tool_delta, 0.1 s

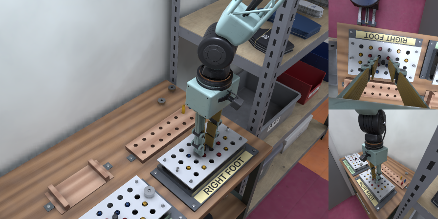R 131 758 679, 0 100 0, -72 0 -70, 37. Base. Camera 1688, 1 68 74, 100 -1 0

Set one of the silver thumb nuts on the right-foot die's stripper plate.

R500500500500500500504 B500500500
